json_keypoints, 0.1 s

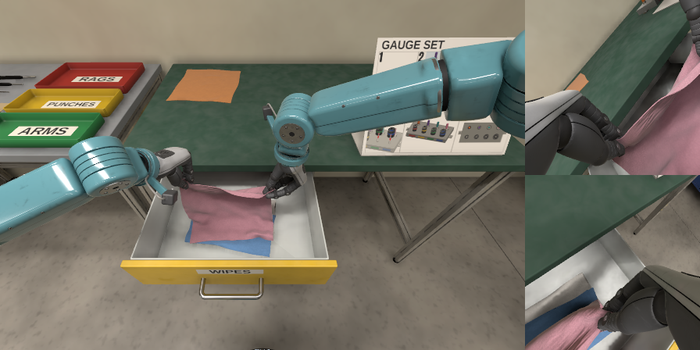R 497 -18 874, -6 60 -80, 17 -78 -60, 0, tips 16 42 126, 22 52 126, 5 46 125. L 506 181 894, 11 -1 -99, -96 26 -11, 0, tips 13 -42 124, 22 -49 125, 6 -51 125. Base. Head 0 49. Camera 165 0 1311, 66 0 -75, 0 -100 0
{"right": {"points": [504.5, -90.0, 970.0, 495.5, -10.5, 880.1, 498.8, -26.2, 868.1], "thumb": [16.3, 41.6, 125.7], "index": [22.0, 52.0, 126.2], "middle": [4.8, 45.5, 125.1]}, "left": {"points": [491.9, 182.4, 1013.6, 496.0, 183.6, 893.2, 515.2, 178.4, 895.5], "thumb": [13.4, -42.2, 124.0], "index": [21.9, -49.3, 125.4], "middle": [5.8, -50.9, 125.4]}, "base": [0.0, 0.0, 0.000], "head": [0.000, 0.850]}

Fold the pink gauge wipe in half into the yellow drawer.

{"right": {"points": [518.4, -90.9, 959.1, 511.5, -11.5, 868.8, 515.2, -27.2, 856.9], "thumb": [18.8, 75.0, 110.1], "index": [18.4, 28.4, 115.0], "middle": [5.0, 36.9, 120.0]}, "left": {"points": [503.2, 183.6, 999.8, 510.9, 184.8, 879.6, 530.0, 179.5, 882.4], "thumb": [19.0, -70.6, 110.0], "index": [18.6, -29.8, 115.7], "middle": [4.6, -40.7, 119.5]}}
